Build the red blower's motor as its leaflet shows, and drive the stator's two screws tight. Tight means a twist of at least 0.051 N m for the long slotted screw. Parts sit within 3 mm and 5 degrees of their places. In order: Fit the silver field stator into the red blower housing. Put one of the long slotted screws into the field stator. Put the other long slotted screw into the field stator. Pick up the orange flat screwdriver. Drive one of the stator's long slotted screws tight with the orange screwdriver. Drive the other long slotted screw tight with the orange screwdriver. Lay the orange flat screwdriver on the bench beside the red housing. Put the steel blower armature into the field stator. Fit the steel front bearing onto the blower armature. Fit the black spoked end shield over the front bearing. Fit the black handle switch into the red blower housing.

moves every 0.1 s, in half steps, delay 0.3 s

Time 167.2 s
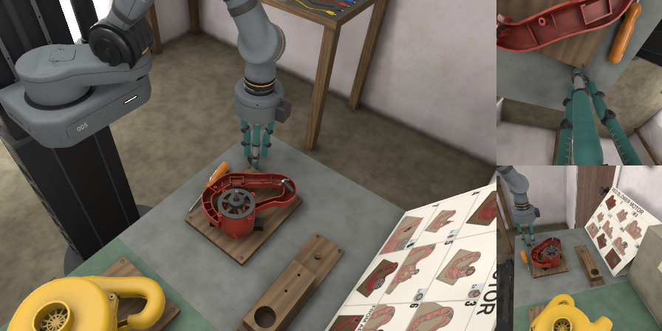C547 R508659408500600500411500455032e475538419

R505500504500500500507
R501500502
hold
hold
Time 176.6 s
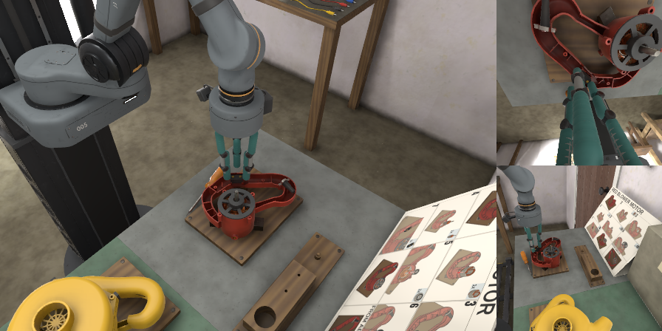C547 R497649386500600500502500400032e462532404

R500502500500502500510
R500502500500502500505
R500502500
hold
hold
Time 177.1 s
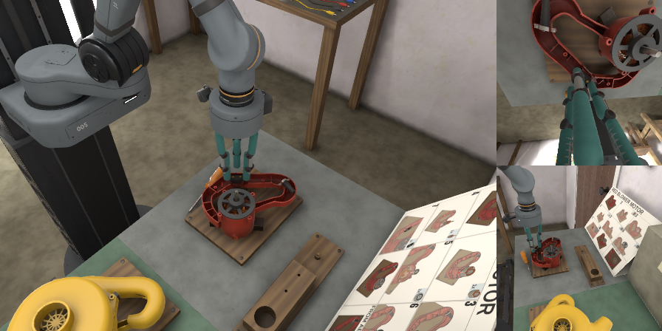C547 R497649386500600500501500400036e462532404

hold
R500478500
R500454500
R499434498498500497500
R500428493497498492500
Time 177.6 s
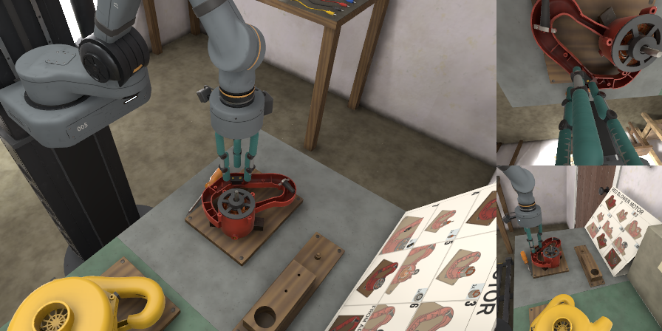C547 R497649386500600500501500400037e461531404

R500420486494500487500e433482533
R501414478491500482500
R498412478488500477500
R498418475488500477500
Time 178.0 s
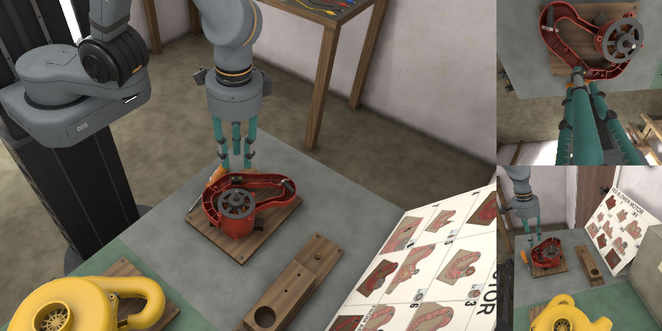C547 R497635385504600498501498400037e448527410

R498432478490500480500
R501452483493500485500
R502474492496500493500
hold
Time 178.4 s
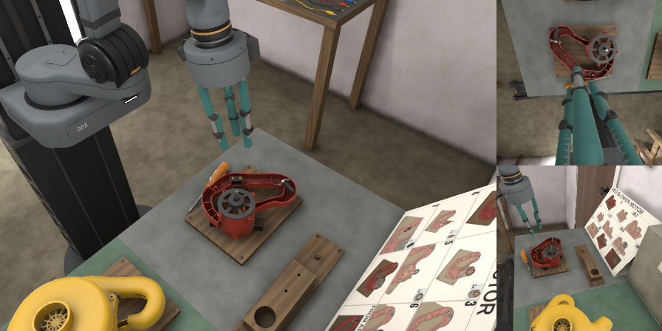C547 R496616380521597489500489401037e432526417

hold
hold
hold
hold
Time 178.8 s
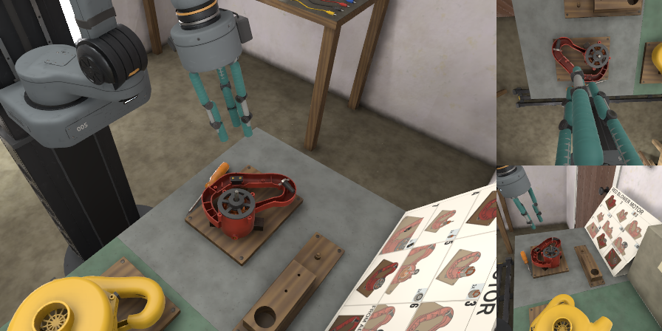C547 R496612379526596487500486401037e429526418

hold
hold
hold
hold
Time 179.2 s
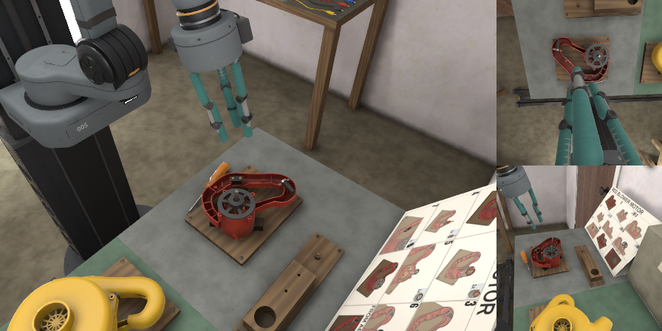C547 R496612378525596487500486401037e429526418

hold
hold
hold
hold
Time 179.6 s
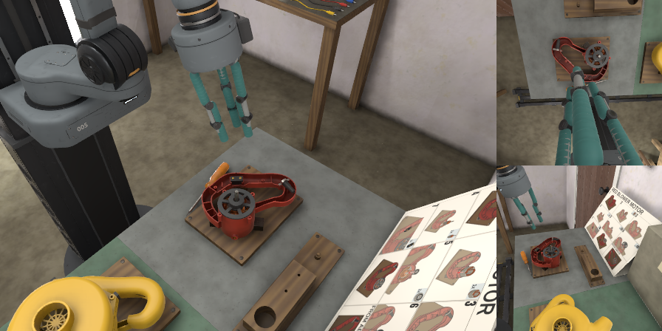C547 R496612378525596487500486401037e429526418

done
